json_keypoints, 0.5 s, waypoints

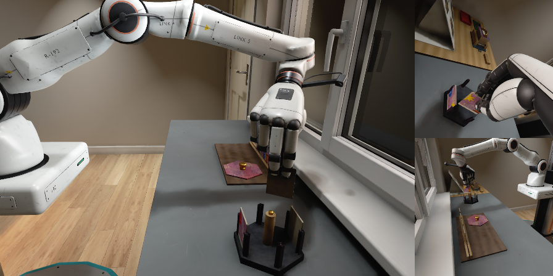R 723 -102 901, -5 -6 -100, -49 -87 8, 0, tips 22 57 176, 33 76 178, 9 77 178, -14 61 79, -31 60 72. Base. Camera 511 -611 1145, 7 94 -32, 100 -7 2
{"arm": {"points": [728.6, -94.3, 1020.5, 727.5, -93.1, 900.1, 717.7, -110.4, 901.7], "thumb": [21.7, 57.1, 176.5], "index": [33.4, 76.2, 178.0], "middle": [9.1, 76.9, 177.9], "ring": [-14.3, 60.8, 79.4], "little": [-31.4, 59.6, 72.1]}, "base": [0.0, 0.0, 0.000]}

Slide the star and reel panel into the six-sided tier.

{"arm": {"points": [727.1, -90.2, 990.4, 724.5, -88.2, 870.1, 714.5, -105.4, 871.7], "thumb": [22.6, 68.4, 172.7], "index": [31.8, 69.8, 175.3], "middle": [8.2, 71.4, 174.8], "ring": [-14.5, 61.1, 78.9], "little": [-30.6, 59.0, 72.0]}, "base": [0.0, 0.1, 0.000]}
